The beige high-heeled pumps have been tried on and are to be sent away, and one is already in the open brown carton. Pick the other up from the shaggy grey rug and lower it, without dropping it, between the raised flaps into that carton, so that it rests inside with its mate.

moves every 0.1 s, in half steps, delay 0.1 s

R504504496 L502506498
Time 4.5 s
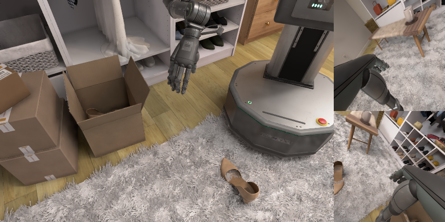C548 R519640417501600500459501409114t518487647i525624648m505625649r485625645l467623622e510606519 L701639286500600500541500591114t518513647i525376648m505375649r485375645l467377622e769621363

R500498498 L500498500
R500484498e486438525 L500486498e505472492
R502466494e485424521 L500466496e505452490
R502448494e483406519 L502448496e505436488
R502440494e479396520 L502440498e507428487
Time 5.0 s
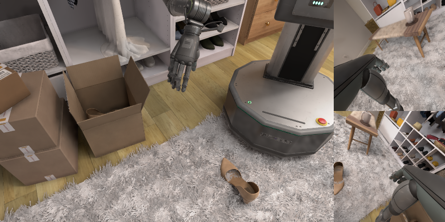C548 R519635417501600500459500409114t518487647i525624648m505625649r485625645l467623622e510601519 L701634286500600500541500591114t518513647i525376648m505375649r485375645l467377622e769616363

R502442496e481394521 L500442498e507430489
R502446496e486400523 L500448498e505434492
R502456496e496414526 L500458498e502442496
R502472496e500432526 L500474498e500456500
hold
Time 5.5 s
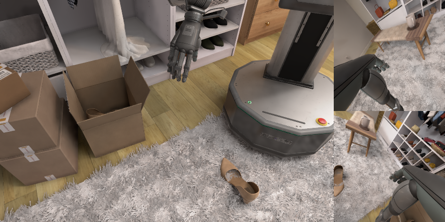C548 R519623417501600500459500409114t518487647i525624648m505625649r485625645l467623622e510590519 L701623286500600500541500591114t518513647i525376648m505375649r485375645l467377622e769605363

hold
R502504496
hold
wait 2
R515512483502490502500 L502504496
R528520468502480502500
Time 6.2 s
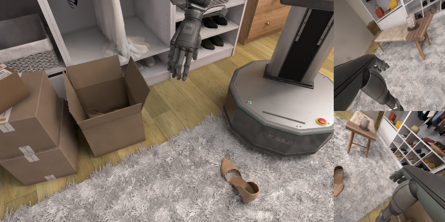C548 R519623417501600500460500408114t518487647i525624648m505625649r485625645l467623622e511590519 L701623286500600500541500591114t518513647i525376648m505375649r485375645l467377622e769604364

R542534449504468502500
R550542440504460502500
R556550436504454502500
R559554434504450504500
R559558434502448504500 L500504498
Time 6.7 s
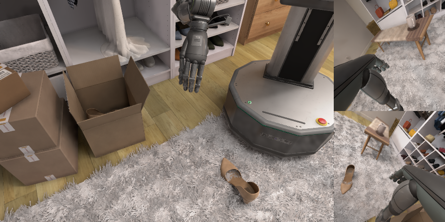C548 R530632405498600503490503401114t518487647i525624648m505625649r485625645l467623622e525613504 L701623286500600500541500591114t518513647i525376648m505375649r485375645l467377622e769604363

R559560434502448504500
R560564436502450504500
R558564436502450504500
R558566438502450504500
R556566438502448504500
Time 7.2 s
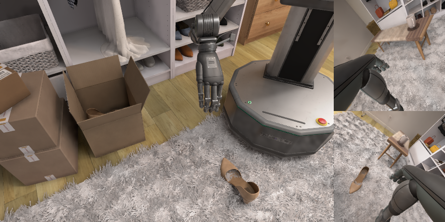C548 R540644393495600504522505403114t518487647i525624648m505625649r485625645l467623622e545629486 L701623286500600500541500591114t518513647i525376648m505375649r485375645l467377622e769604363

R556568440502448504500
R556570440500448504500
R554570442500450504500
R554570442500450504500
R554570442500450504500
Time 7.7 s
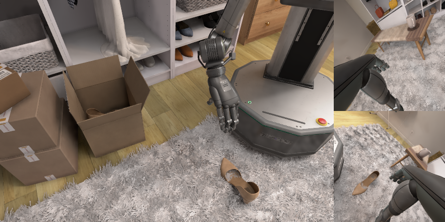C548 R552659380491600503558508419114t518487647i525624648m505625649r485625645l467623622e561636470 L701623286500600500541500591114t518513647i525376648m505375649r485375645l467377622e769604363

R554572444500450506500
R552572444498450506500
R552574446498450504500
R550574444498448504500
R550574446498448504500
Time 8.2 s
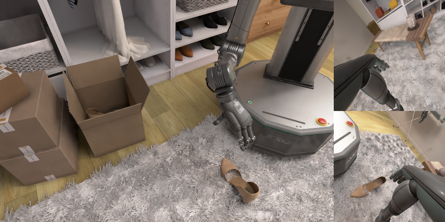C548 R562672370487599499581510442114t518487647i525624648m505625649r485625645l467623622e573637455 L701623286500600500541500591114t518513647i525376648m505375649r485375645l467377622e769604363

R550574446498448504500
R550576448498450504500
R550576448498450504500
R551576450496450504500
R549576450496450504500
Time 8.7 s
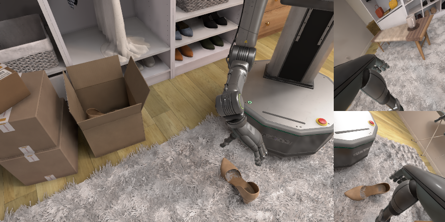C548 R572687360486599493596512474114t518487647i525624648m505625649r485625645l467623622e580635441 L701623286500600500541500591114t518513647i525376648m505375649r485375645l467377622e769604363

R548578448496450504500
R547578451496450504500
R545578451496450502500
R541572455496454502500
R537566459496458502500
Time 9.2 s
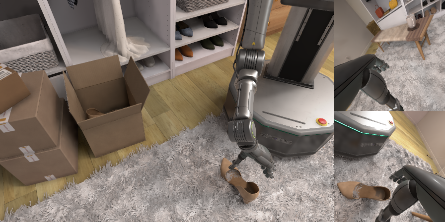C548 R581702349487598486599514509114t518487647i525624648m505625649r485625645l467623622e583630426 L701623286500600500541500591114t518513647i525376648m505375649r485375645l467377622e769604363

R530556468496466502500
R522544476498474500500
R513528485498484500500
hold
R504508496
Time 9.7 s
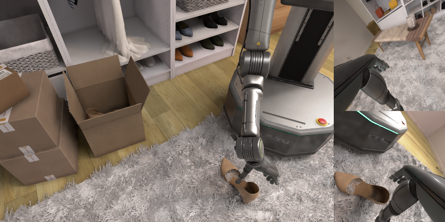C548 R585710345489598482595516526114t518487647i525624648m505625649r485625645l467623622e582625417 L701623286500600500541500591114t518513647i525376648m505375649r485375645l467377622e769604363

hold
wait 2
R504532500497500508500t500503501i500497501m500497500r500497500l500498501
R506562502493502515500t500505501i500495501m500495500r500495500l500497502
R510588501491502521500m500495500r500495500
R508594499490504523500t500505500i500496500m500495500r500495500
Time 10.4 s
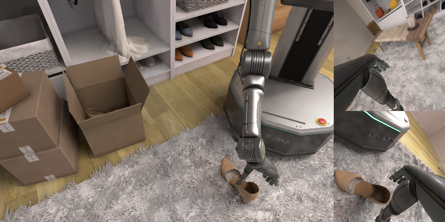C548 R586717345483596479594522525110t518492648i525619650m505620649r485621645l467620624e584625417 L701623286500600500541500591114t518513647i525376648m505375649r485375645l467377622e769604363

R506586498490502523500t500505500i500497500m500495500r500495500l500497502
R504576498489502521500t500505500i500496500m500495500r500495500l500496502
R504562496493500515500t500505500i500496500m500495500r500495500
R504550496495500508500t500505500i500497500m500495500r500495500
R502534496t500505500i500497500m500495500r500495500l500497502
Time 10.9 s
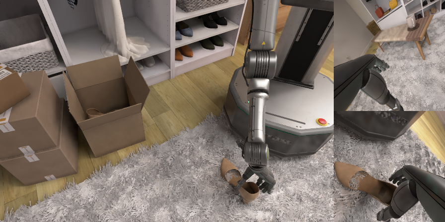C548 R586730345470592474591535522097t518499648i525614650m505614649r485614645l467616626e586622412 L701623286500600500541500591114t518513647i525376648m505375649r485375645l467377622e769604363

R502520496498500502500t500505500i500497500m500495500r500495500l500496502
R500512496t500505500i500497500m500495500r500495500l500496502
Rt500504500i500497500m500495500r500495500l500495502
Rt500504500i500497500m500495500r500495500
Rt500504500i500497500m500495500r500495500l501495501
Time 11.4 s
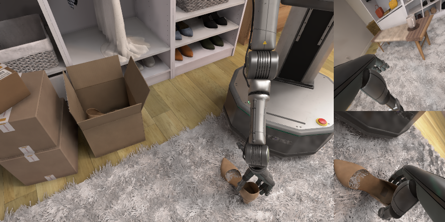C548 R587732345469591473590537521083t518506648i525609650m505605649r485605645l467608629e586622411 L701623286500600500541500591114t518513647i525376648m505375649r485375645l467377622e769604363

Rt500504500i500497500m500495500r500495500l501495501
Rt500504500i500497500m500495500r500495500l500495500
Rt500504500i500497500m500495500r500495500l500495500
Rt500504500i500497500m500495500r500495500l500496500
Rt500504500i500497500m500495500r500495500l500496500
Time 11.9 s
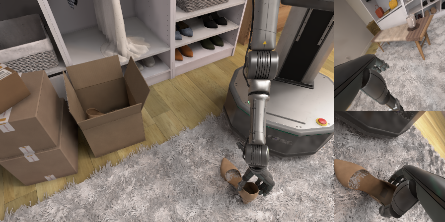C548 R586732345469591473591537521073t518511648i525605650m505599649r485598645l467600630e586622411 L701623286500600500541500591114t518513647i525376648m505375649r485375645l467377622e769604363

Rt500499500i500496500m499500500r500495500l500496500
Rr500495500l500496500
Ri500496500m500501500r500495500l500496500
Ri500496500r500495500l500496500
Ri500496500r500495500l500496500
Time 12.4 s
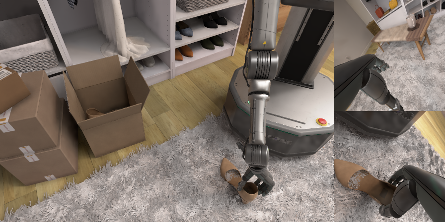C548 R586732345469591473591537521071t518511648i525600650m504599649r485591645l467594630e586622411 L701623286500600500541500591114t518513647i525376648m505375649r485375645l467377622e769604363

Rt500507500m500498500r500504500l500503500
Rt501525497i500489499m500493499
Rt502541492i500481498m500489498
Rt503544489i500477496m500488497
Rt504544488i499473495m501484496
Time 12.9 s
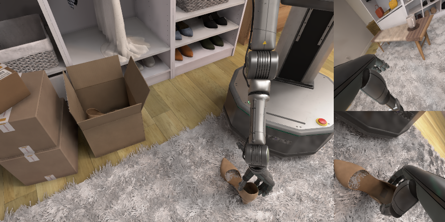C548 R586732345469591473591537521063t517518648i525598649m505598649r485594645l467596630e586622411 L701623286500600500541500591114t518513647i525376648m505375649r485375645l467377622e769604363

Ri499471495m501482497r500497500l500496500
Rm500482497r500496500
Rl500496500
hold
hold
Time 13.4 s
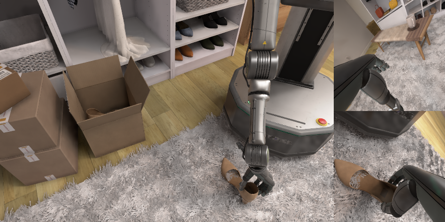C548 R586732345469591473590537521058t518520647i525596649m504595650r485590645l467592630e586622411 L701623286500600500541500591114t518513647i525376648m505375649r485375645l467377622e769604363

R487490491
R473474488
R455452483500508500500
R444438480502516500500
R438426480502530500500
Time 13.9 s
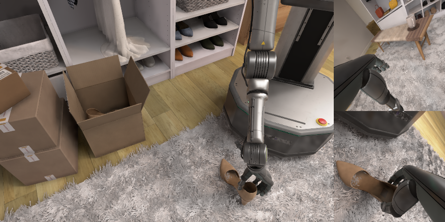C548 R581726343469591474591537518057t518521647i525596649m504595649r485590645l467592630e585625416 L701623286500600500541500591114t518513647i525376648m505375649r485375645l467377622e769604363

R437422483502540500500
R435422487502546500500
R435422491502550502500
R435420495502550502500
R436420501502552502500
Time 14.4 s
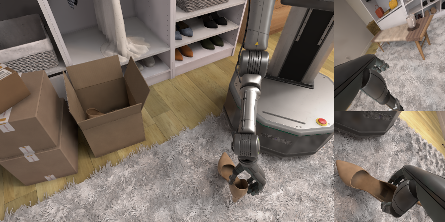C548 R567709341463592486593536490057t518521647i525596649m504595649r485590645l467592630e581628423 L701623286500600500541500591114t518513647i525376648m505375649r485375645l467377622e769604363

R434420505502550500500
R435422511502550500500
R433422515502550500500
R433424517502550502500
R433424521502550500500
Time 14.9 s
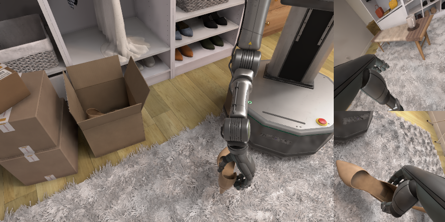C548 R554692344460592500584536458057t518521647i525596649m504595649r485590645l467592630e576630429 L701623286500600500541500591114t518513647i525376648m505375649r485375645l467377622e769604363

R432426525504552500500
R432428529502552500500
R430428529502550500500
R430430533502550500500
R430430535502550500500
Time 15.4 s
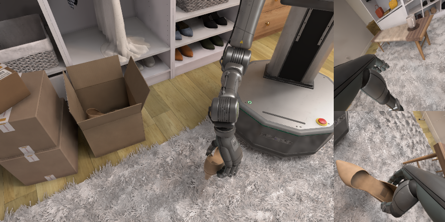C548 R540676351464592514564536432057t518521647i525596649m504595649r485590645l467592630e566631434 L701623286500600500541500591114t518513647i525376648m505375649r485375645l467377622e769604363

R430434537502550500500
R429434539502550500500
R427436541504550500500
R427436543504550500500
R427438545502550498500
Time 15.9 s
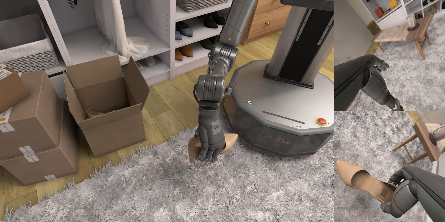C548 R526663360471592527536536414057t518521647i525596649m504595649r485590645l467592630e553629440 L701623286500600500541500591114t518513647i525376648m505375649r485375645l467377622e769604363

R427440547502552498500
R427442549502552498500
R426444551502550500500
R426444553502550500500
R426446553502550500500
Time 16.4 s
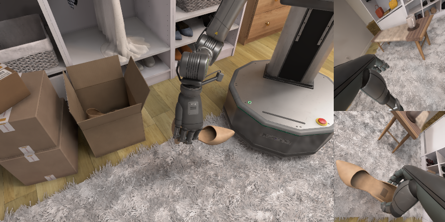C548 R511650371483592535504536407057t518521647i525596649m504595649r485590645l467592630e536624448 L701623286500600500541500591114t518513647i525376648m505375649r485375645l467377622e769604364

R426448555502550498500
R424450556500550498500
R424452560500550500500
R424452560500550500500
R424454560500550500500
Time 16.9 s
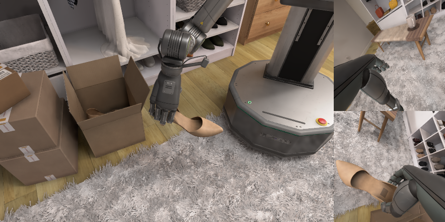C548 R496640383497592539471536411057t518521647i525596649m504595649r485590645l467592630e519614459 L701623286500600500541500591114t518513647i525376648m505375649r485375645l467377622e769604364

R422456562502552498500
R422458564502552498500
R423460566502550498500
R423462566500550500500
R423464568500550500500
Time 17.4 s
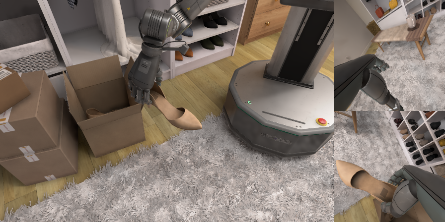C548 R481631397512592537442537427057t518521647i525596649m504595649r485590645l467592630e505600472 L701623286500600500541500591114t518513647i525376648m505375649r485375645l467377622e769604364

R421466568500550500500
R421470570500550500500
R421474572500550500500
R421476572500550500500
R423480574498550500500
